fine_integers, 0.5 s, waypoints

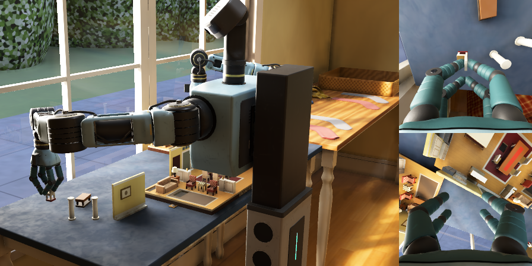R 401 -361 200, 0 0 -100, -50 86 0, 57, tips 19 -36 131, 19 37 131, -19 36 131, -19 -36 131. L 544 264 74, 0 0 -100, -99 -11 0, 0, tips 19 9 130, 19 -7 131, -19 -6 130, -19 6 130. Base. Camera -648 1278 671, 52 -81 -27, -84 -54 1
40107,-36058,20028,-8170,30287,39,5662,1857,-3628,13121,1857,3654,13103,-1857,3629,13083,-1857,-3609,13094,54404,26355,7405,-23418,20897,14,0,1869,865,13044,1857,-713,13076,-1857,-551,13005,-1857,553,12998,0,0,0

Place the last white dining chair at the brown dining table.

40147,-35991,20040,-8171,30289,35,5690,1857,-3620,13114,1857,3619,13144,-1857,3666,13086,-1857,-3644,13096,54417,26414,8159,-23427,20910,41,0,1869,-127,12633,1857,815,12271,-1857,770,12312,-1857,-768,12305,-21,-124,-1
